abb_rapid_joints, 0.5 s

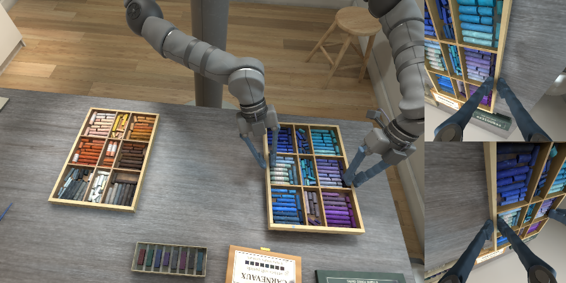R joints 57 -10 -70 56 58 -72 78, 629 213 60, 39 34 -85, -16 94 31, 8. L joints 56 47 -56 56 105 -81 22, 665 443 59, 25 -25 -94, 4 97 -25, 8. Camera 999 75 720, -54 -3 -84, -8 100 2
T_ROB_R: MoveAbsJ [56.9,-9.9,-70.4,56.1,57.8,-71.5,77.5], vmax, fine, tool0;
T_ROB_R: g_MoveTo 8.3;
T_ROB_L: MoveAbsJ [56.2,47.4,-56.3,55.8,105.4,-81.0,22.1], vmax, fine, tool0;
T_ROB_L: g_MoveTo 7.7;

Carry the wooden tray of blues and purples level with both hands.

T_ROB_R: MoveAbsJ [56.4,-7.4,-70.1,59.6,58.6,-72.5,77.5], vmax, fine, tool0;
T_ROB_R: g_MoveTo 0.0;
T_ROB_L: MoveAbsJ [56.0,48.1,-57.1,58.7,105.3,-80.1,23.7], vmax, fine, tool0;
T_ROB_L: g_MoveTo 0.0;
